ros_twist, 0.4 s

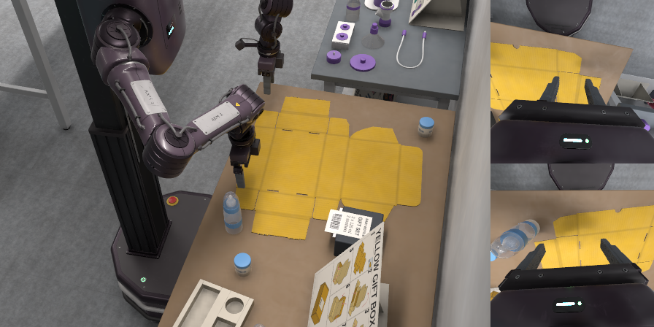R 340 -160 135, 0 9 -100, 0 100 9, 110. L 339 191 132, 0 -8 -100, 0 100 -8, 50. Base. Camera 662 -1289 1456, -18 64 -74, 98 21 -6

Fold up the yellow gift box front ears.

right_twist: {linear: {x: 0.000, y: 0.000, z: -0.074}, angular: {x: 0.00, y: 0.00, z: 0.00}}
right_gripper: {position: 0.110}
left_twist: {linear: {x: 0.000, y: 0.001, z: -0.074}, angular: {x: 0.00, y: 0.00, z: 0.00}}
left_gripper: {position: 0.050}
cmd_vel: {linear: {x: 0.000, y: 0.000}, angular: {z: 0.000}}
